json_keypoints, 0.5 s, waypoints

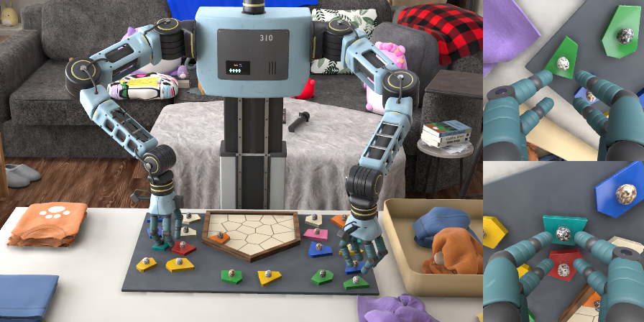R 382 -218 839, 2 7 -100, -97 24 0, 23, tips 19 -20 131, 19 20 131, -19 20 131, -19 -20 131. L 533 274 864, -5 5 -100, -69 -72 0, 24, tips 19 20 131, 19 -20 131, -19 -20 131, -19 20 131. Base. Camera 2037 26 1755, -92 -3 -39, -3 100 0
{"right": {"points": [379.9, -226.1, 959.0, 403.1, -223.3, 839.3, 361.0, -212.7, 839.3], "thumb": [18.6, -19.6, 130.8], "index": [18.6, 20.1, 131.1], "middle": [-18.6, 20.1, 131.1], "ring": [-18.6, -20.1, 131.1]}, "left": {"points": [539.9, 268.3, 983.6, 518.1, 257.9, 864.0, 548.6, 289.8, 863.8], "thumb": [18.6, 20.3, 130.8], "index": [18.6, -20.0, 131.4], "middle": [-18.6, -19.8, 130.6], "ring": [-18.6, 19.6, 131.2]}, "base": [0.0, 0.0, 0.000]}

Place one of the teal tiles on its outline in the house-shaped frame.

{"right": {"points": [379.8, -226.2, 953.7, 399.3, -222.5, 834.0, 365.1, -213.8, 834.0], "thumb": [18.6, -15.6, 130.8], "index": [18.6, 15.1, 131.1], "middle": [-18.6, 15.1, 131.1], "ring": [-18.6, -15.0, 131.1]}, "left": {"points": [539.8, 268.3, 983.6, 517.9, 257.8, 864.0, 548.7, 290.0, 863.8], "thumb": [18.5, 21.0, 130.8], "index": [18.6, -19.8, 131.3], "middle": [-18.6, -20.2, 130.7], "ring": [-18.6, 19.0, 130.6]}, "base": [0.3, -0.6, 0.000]}
